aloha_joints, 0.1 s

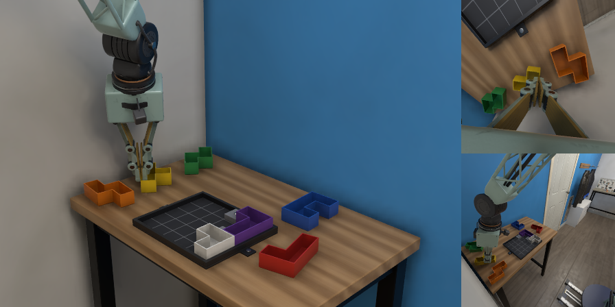R joints -32 55 81 12 29 -30, 863 562 45, 17 22 -96, -80 60 0, 1. Torso joints 167. Camera 127 -513 607, 64 67 -37, 72 -69 0
[-0.561, 0.965, 1.412, 0.202, 0.511, -0.524, 0.00, 0.167]

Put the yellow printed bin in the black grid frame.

[-0.561, 0.949, 1.410, 0.196, 0.528, -0.518, 0.00, 0.167]
